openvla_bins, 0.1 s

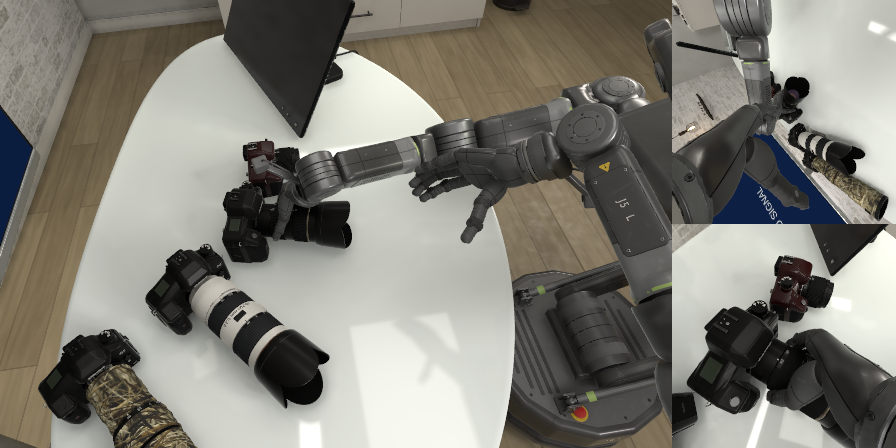R -123 0 962, -39 76 52, -4 -58 82, 68, tips 16 9 124, 21 93 125, 4 92 125, -13 87 122, -28 102 103. L 157 -12 676, -73 67 13, 26 45 -85, 96, tips 15 25 116, 21 -118 116, 4 -119 118, -13 -120 114, -28 -116 94. Camera 1564, -5 -60 -79

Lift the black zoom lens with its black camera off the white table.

128 122 120 127 128 128 142 128 128 128 128 128 128 128 128 128 128 128 128 128 128 128 126 127 129 124 131 133 255 128 128 128 128 128 128 128 128 128 128 128 128 128 128 128
